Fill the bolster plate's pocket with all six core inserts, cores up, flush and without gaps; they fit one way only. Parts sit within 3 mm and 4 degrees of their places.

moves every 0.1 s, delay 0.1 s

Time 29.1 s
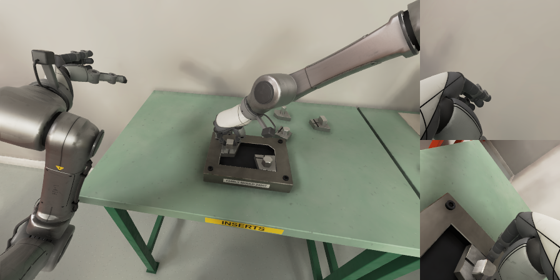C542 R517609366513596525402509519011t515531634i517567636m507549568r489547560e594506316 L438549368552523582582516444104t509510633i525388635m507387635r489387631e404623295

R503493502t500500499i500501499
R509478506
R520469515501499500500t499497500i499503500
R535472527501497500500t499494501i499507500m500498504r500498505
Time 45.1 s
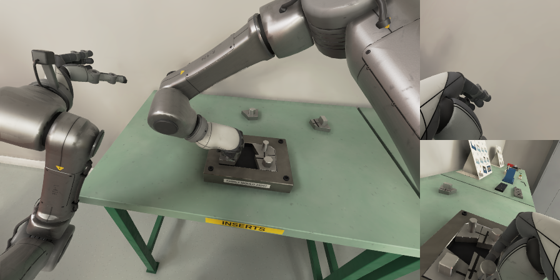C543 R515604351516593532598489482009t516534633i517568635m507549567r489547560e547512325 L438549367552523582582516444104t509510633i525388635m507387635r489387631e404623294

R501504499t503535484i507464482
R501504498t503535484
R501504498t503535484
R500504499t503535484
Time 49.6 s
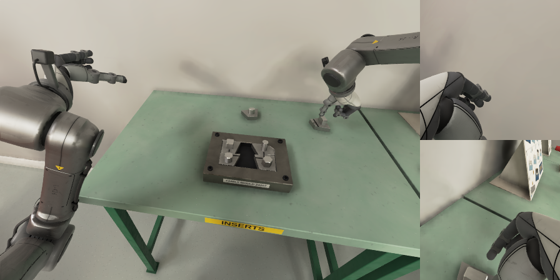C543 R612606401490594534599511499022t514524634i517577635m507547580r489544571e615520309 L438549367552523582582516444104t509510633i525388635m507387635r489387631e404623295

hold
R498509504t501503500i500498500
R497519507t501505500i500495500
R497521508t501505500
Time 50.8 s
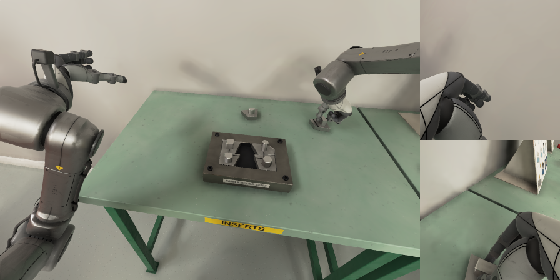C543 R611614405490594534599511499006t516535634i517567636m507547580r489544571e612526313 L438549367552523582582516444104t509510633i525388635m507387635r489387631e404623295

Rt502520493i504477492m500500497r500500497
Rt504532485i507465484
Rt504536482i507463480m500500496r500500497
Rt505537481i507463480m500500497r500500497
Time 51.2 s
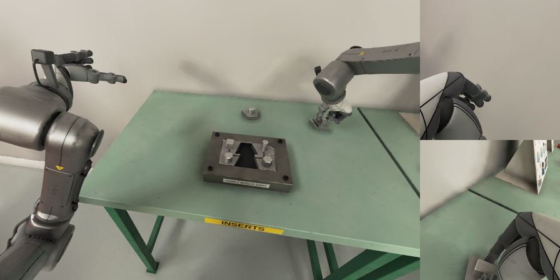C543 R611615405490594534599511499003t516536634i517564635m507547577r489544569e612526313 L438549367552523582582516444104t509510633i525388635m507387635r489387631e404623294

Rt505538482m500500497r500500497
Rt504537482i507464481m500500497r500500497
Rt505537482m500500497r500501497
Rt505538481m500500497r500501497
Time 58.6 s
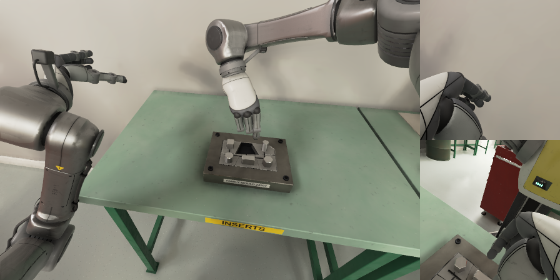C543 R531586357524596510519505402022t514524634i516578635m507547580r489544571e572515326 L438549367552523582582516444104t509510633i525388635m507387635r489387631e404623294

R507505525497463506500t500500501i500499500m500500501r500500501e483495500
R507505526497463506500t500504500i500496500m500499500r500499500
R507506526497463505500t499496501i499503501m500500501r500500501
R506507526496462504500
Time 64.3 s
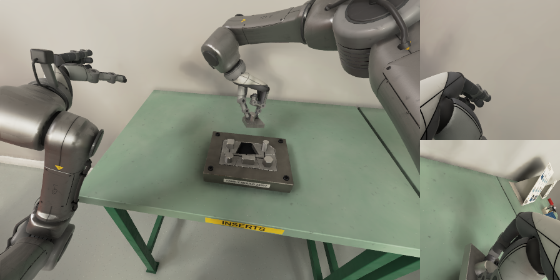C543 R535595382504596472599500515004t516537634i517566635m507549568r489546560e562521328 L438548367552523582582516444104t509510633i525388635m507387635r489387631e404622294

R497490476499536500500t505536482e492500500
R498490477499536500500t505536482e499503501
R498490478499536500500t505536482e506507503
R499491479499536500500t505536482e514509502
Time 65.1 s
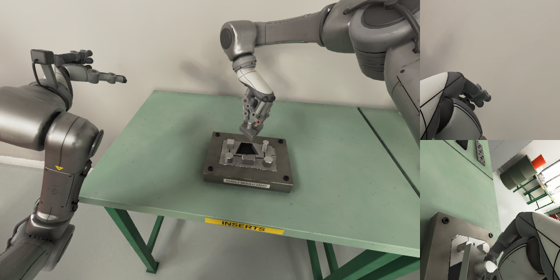C543 R532590367478596482565501424004t516537634i518566635m507549568r489546560e572522328 L438549367552523582581516444104t509510633i525388635m507387635r489387631e404623294

R501503490499536501500t505536483e528509498
R501495492499536501500t505536483e529503495
R501490493499536501500t505536483e530499492
R501493495500535501500t505536483e531500491
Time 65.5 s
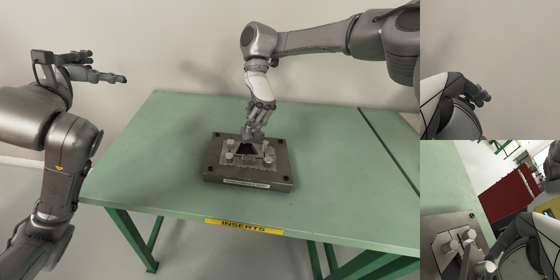C543 R531591364472596494520500402004t516537634i518566635m507549568r489546560e585522325 L438549367552523582581516444104t509510633i525388635m507387635r489387631e404623294

R501507496500530501500t505536483e528509494
R501523497499524501500t505536483
R500531498499515501500t505536483
R500528499500507501500t505536483
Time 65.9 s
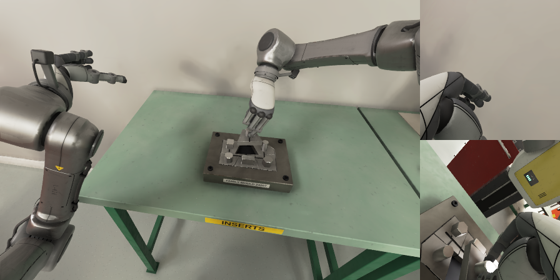C543 R531597364471596503488500401004t516537634i518566635m507549568r489546560e593525323 L438549367552523582581516444104t509510633i525388635m507387635r489387631e404623294

R500517498t505536483
Rt505536483
R500497498t505536483
Rt505536483
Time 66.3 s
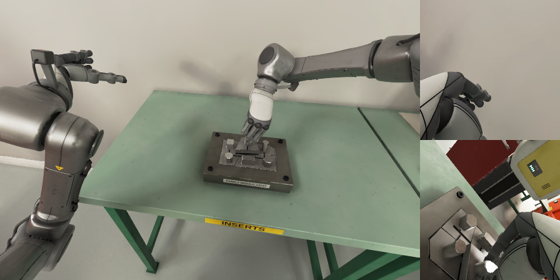C543 R531604364471596505485500401004t516537634i518566635m507549568r489546560e595529323 L438549367552523582582516444104t509510633i525388635m507387635r489387631e404623294

Rt505536483
R500499500498500500500t505536483
R500500500497500501500t505536483
R500502499t505536483
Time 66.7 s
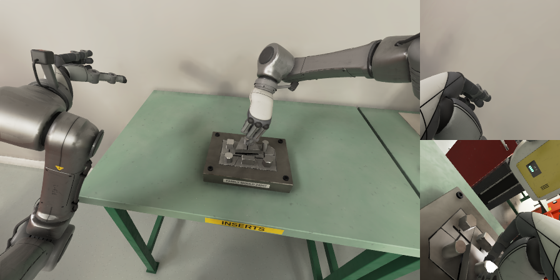C543 R531604364470595503485498401004t516537634i518566635m507549568r489546560e594530324 L438549367552523582582516444104t509510633i525388635m507387635r489387631e404623294

R500503499t505536483
R500503498t505536483
R500503498t505536483
R500505499t505536483
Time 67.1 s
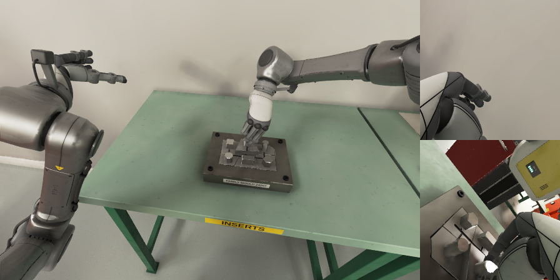C543 R531606364470595502485497401004t516537634i518566635m507549568r489546560e594532325 L438549367552523582582516444104t509510633i525388635m507387635r489387631e404623294

R500505499t505536483
R501504499t505536483
R501503498t505536483
Rt505536483
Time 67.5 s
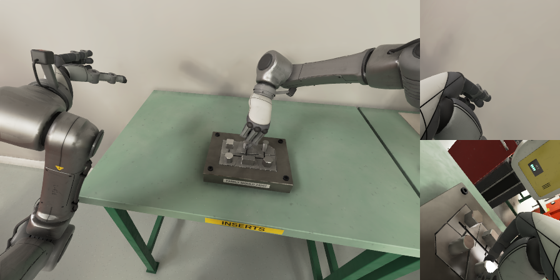C543 R531609364470595502485497401004t516537634i518566635m507549568r489546560e594533325 L438549367552523582582516444104t509510633i525388635m507387635r489387631e404623294

R500499499t506536483
R500498499t506536483
Rt506536483
R500499498t504531487i505469485
Rt502514496i502486496
R501500499t500499500i500501500
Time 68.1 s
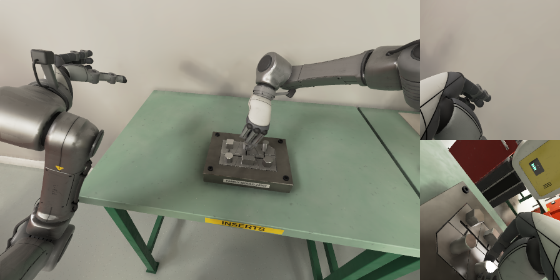C543 R531609364470595502485497401004t516537634i518566635m507549568r489546560e594534325 L438549367552523582582516444104t509510633i525388635m507387635r489387631e404623294

R501500499
R500498499
R500488499t500500499i500500499
R500475498t500499500i500501500
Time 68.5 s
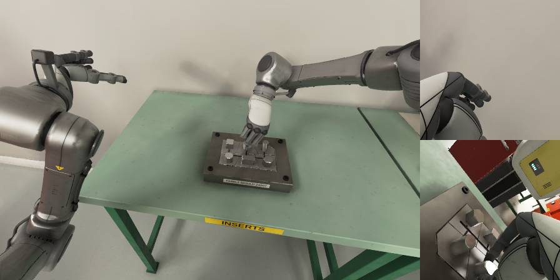C543 R531608364470595502485497401008t516534634i518568635m507549568r489546560e594533325 L438549367552523582582516444104t509510633i525388635m507387635r489387631e404623294

R500462492t499493500i500506500m500499502r500499502
R500455484t498490500i499509500m500499506r500499506
R500458476t498489500i499511500m500500506r500497507e511472487
R500466470t498490500i499511500m500500507r500498507
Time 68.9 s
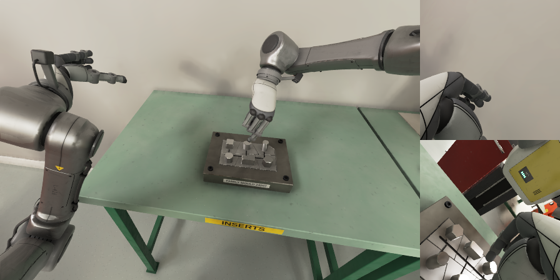C543 R531593360470595503484498401018t515527634i517575635m507547572r489545564e597526322 L438549367552523582581516444104t509510633i525388635m507387635r489387631e404623294

R500477471t499493500m500500506r500499505
R500484476i500503500m500499505
R500491485r500500502
R500496493
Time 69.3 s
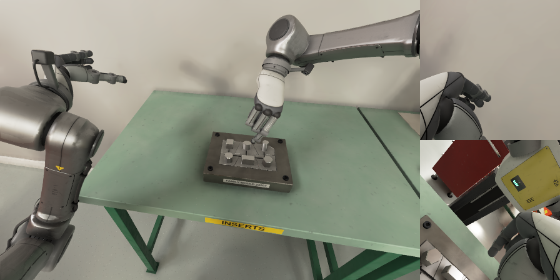C542 R531585350470595503485498401031t513519634i516584635m507547579r489543570e603517316 L438549368552523582581516444104t509510633i525388635m507387635r489387631e404623295

hold
hold
hold
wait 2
R500500499
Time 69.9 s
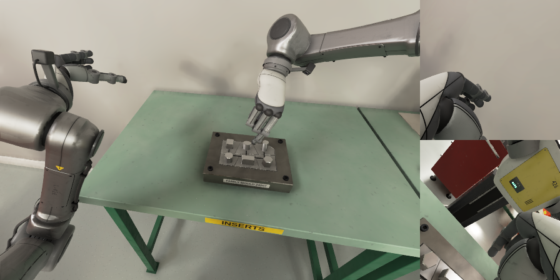C543 R531584349470595502485497401031t513518634i516584635m507547580r489543571e604517315 L438549367552523582582516444104t509510633i525388635m507387635r489387631e404623294

hold
hold
hold
hold
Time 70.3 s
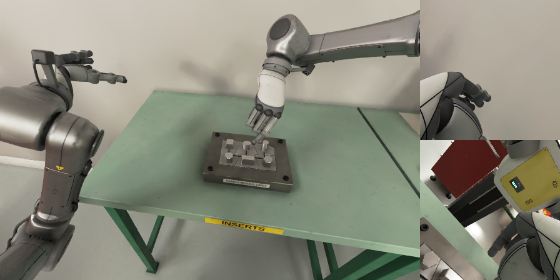C543 R531584349470595502485497401031t513518634i516584635m507547580r489543571e604517316 L438549367552523582582516444104t509510633i525388635m507387635r489387631e404623294

hold
hold
hold
hold
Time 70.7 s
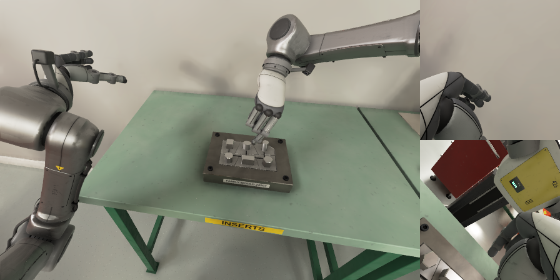C543 R531584349470595502485497401031t513518634i516584635m507547580r489543571e604517316 L438549367552523582582516444104t509510633i525388635m507387635r489387631e404623294

done
